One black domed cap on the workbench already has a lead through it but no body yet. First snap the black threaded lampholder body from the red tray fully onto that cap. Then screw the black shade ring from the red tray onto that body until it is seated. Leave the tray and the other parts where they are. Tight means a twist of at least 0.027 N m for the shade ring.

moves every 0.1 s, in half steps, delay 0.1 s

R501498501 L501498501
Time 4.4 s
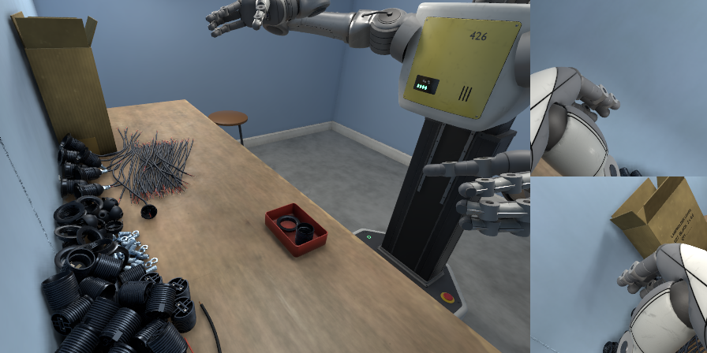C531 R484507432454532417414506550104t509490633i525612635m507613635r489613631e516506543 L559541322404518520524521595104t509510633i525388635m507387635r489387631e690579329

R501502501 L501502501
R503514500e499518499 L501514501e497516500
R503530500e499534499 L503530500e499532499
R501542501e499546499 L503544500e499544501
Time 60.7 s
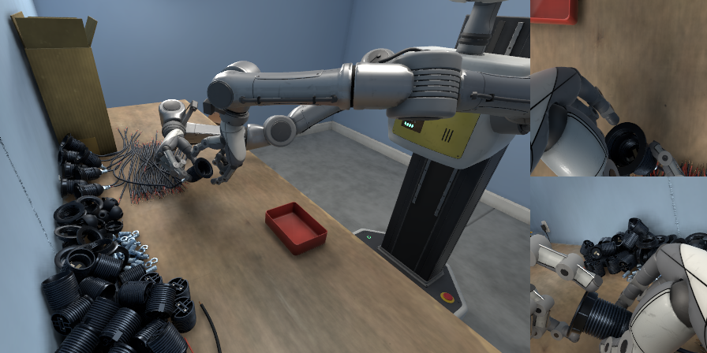C531 R460593406567556452452484414017t515526634i516571635m507548568r489546560e518586469 L468586403427563526435424502044t512491634i516408635m507453580r489457571e568528366

Rt500540484 L504500499579434474500
Rt500540484 L503498500578434475500
Rt500540484 L503498500578434475500
Rt499540484 L506498500579434474500
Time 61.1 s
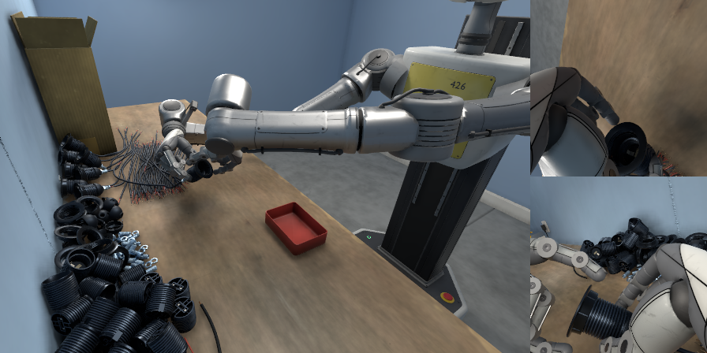C531 R460593406567556452452484414017t515526634i516571635m507548568r489546560e518586469 L468586403427563526440457433044t512491634i516408635m507453580r489457571e570541358

Rt499540484 L504498499579434474500
Rt499540484 L504498501580434475500
Rt499540484 L504498501579434477500
Rt499540484 L504496499579434477500
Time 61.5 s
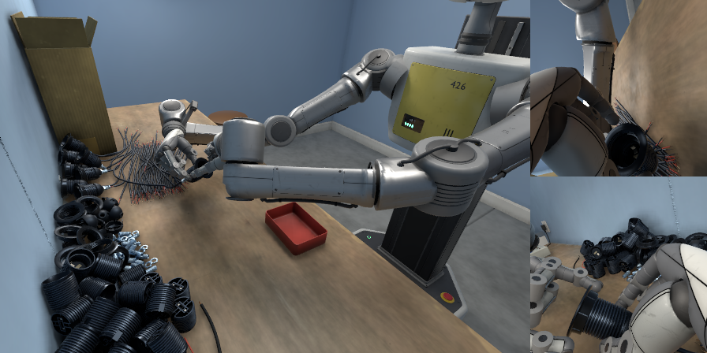C531 R459593406567556452452484414017t515526634i516571635m507548568r489546560e518586469 L468586404427563526480516403044t512491634i516408635m507453580r489457571e580559345

Rt499540484 L504496499579434474500
Rt499540484 L503496500572440478500
Rt499540484 L504496499544464490500
Rt499540484 L504498501516488498500
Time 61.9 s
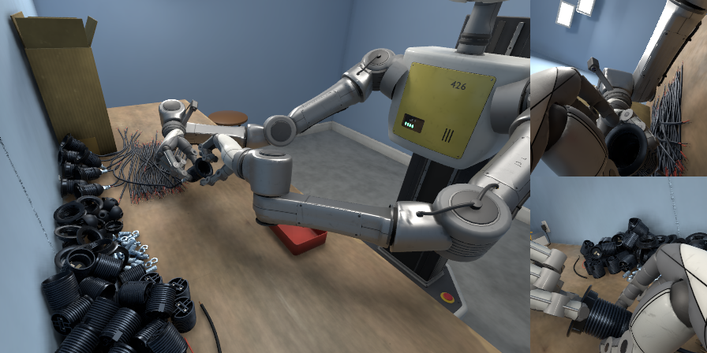C531 R460593406567556452452484414017t515526634i516571635m507548568r489546560e518586469 L468586403427563526521557421044t512491634i516408635m507453580r489457571e587572340

Rt499540484 L504496501503498500500
Rt499540484 L504498501
Rt499540484i507460481 L503498500
Rt499540484 Li500501500
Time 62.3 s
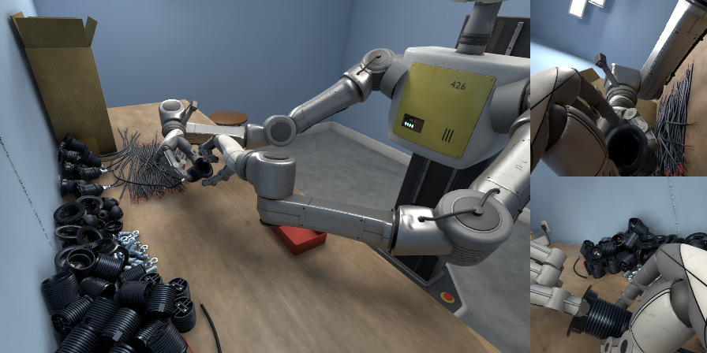C531 R460593406567556452452484414017t515526634i516571635m507548568r489546560e518586469 L468586403427563526523559423044t512491634i516408635m507453580r489457571e589574340

Rt499540484i507460480 L501496501t500499500i501503500
Rt499539484 L501496501499500499500t500494500i501507500m500500498r500500498
Rt499540484 Lt500498500i500503500m500500501r500500501
Rt499540484 Lt501496500i500504500m500500501r500500501
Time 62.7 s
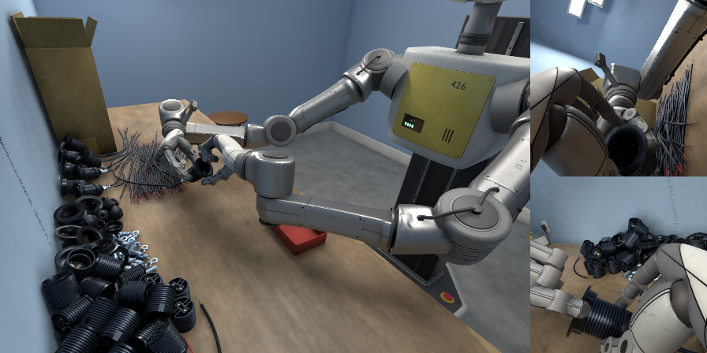C531 R460593406567556452452484414017t515526634i517571635m507548568r489546560e518586469 L468586404427563526524559423039t512488634i517413635m507453579r489457570e589574340

Rt499540484 Lt501495500i500505500
Rt499540484 Lt502491500i500505500
Rt499540484 Lt500503500i500501500
Rt499540484 Lt499500500i500504500m500500499r500500499
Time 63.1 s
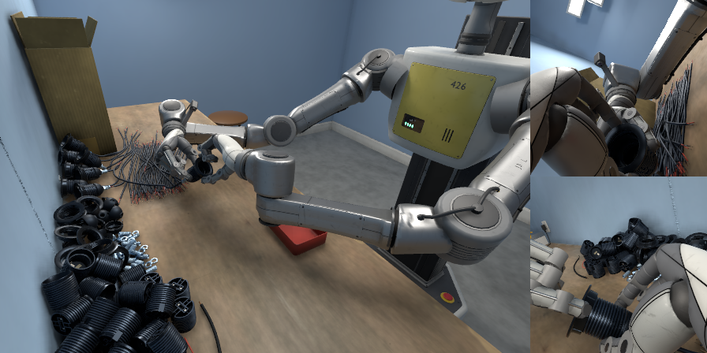C531 R460593406567556452452484414017t515526634i517571635m507548568r489546560e518586469 L468586404427564526524559423035t513485634i516415636m507453580r489457571e589573340

Rt499540484 Lt500495499i501509499m500500497r500500497
Rt499540484 L503498500494506503500t500493499m500500496
Rt499540484 L503498500465530513500t500491499i500509499r500500497
Rt499540484 L503498500437554522500t500491500m500500497r500500497
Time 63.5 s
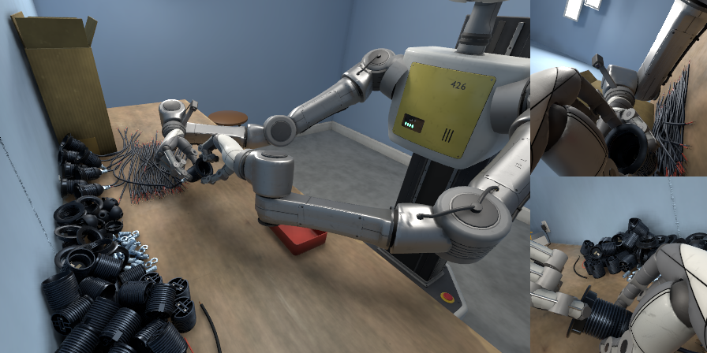C531 R460593406567556452452484414017t515526634i517571635m507548568r489546560e518586469 L468586404427563526519555419034t513486634i517418635m507453577r489457569e588573340

Rt499540484 L503498500425564525500t500491500m500500497r500500497
Rt499540484 L504498499424566526500t500491499i501508499m500500497r500500497
Rt499539484 L504498499421568526500t500491499m500500497r500499497
Rt499540484 L504496496421568526500t500491499m500500497r500499497
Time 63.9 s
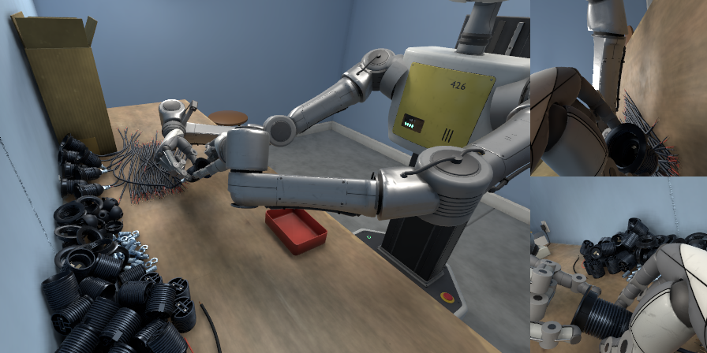C531 R459593406567556452451484414017t515526634i517571635m507548568r489546560e518586469 L468587404426562526469503405033t513485634i516418635m507453573r489457565e578558346

Rt499540484 L503496497422566525500t500492500m500500497r500499497
Rt499539484 L503496497420566525500t500492500m500500497r500499498
Rt499539484 L504496499420566525500t500492500i501509499m500499497
Rt499539484 L503496497421566526500t500492499r500498499
